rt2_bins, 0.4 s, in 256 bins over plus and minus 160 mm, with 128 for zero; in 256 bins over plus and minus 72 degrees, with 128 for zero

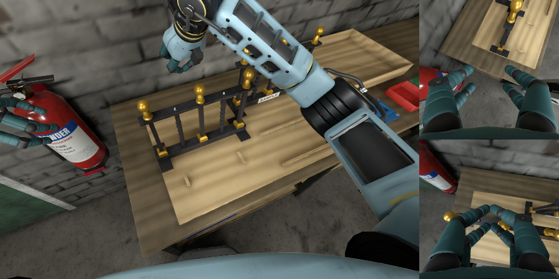R 558 23 405, 49 25 -84, 46 -89 0, 0, tips 18 -5 130, 19 8 130, -19 9 130, -19 -5 130. L 432 345 353, 37 -44 -82, -76 -65 0, 51, tips 18 34 131, 19 -34 131, -19 -34 131, -19 34 131. Base. Head -6 56. Camera 123 -7 696, 55 -6 -83, -11 -99 0

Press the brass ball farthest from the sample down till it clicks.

0 107 193 113 128 128 148 255 128 128 128 128 128 128 128 128 128 128 128 128 128 129 128 128 128 128 139 128 128 128 128 128 128 128 128 128 128 128 128 128 128 128 128 128
